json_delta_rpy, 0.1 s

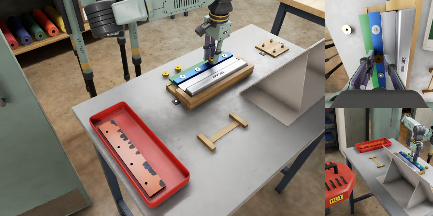R 612 260 72, 0 1 -100, 100 7 0, 24. Base. Camera 1213 -238 603, -62 30 -73, 45 89 -1

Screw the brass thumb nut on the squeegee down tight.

{"arm": {"position": {"x": -0.3, "y": -0.9, "z": -0.1}, "rotation": {"roll": 0.0, "pitch": 0.0, "yaw": -0.3}, "grip": 0.28}}
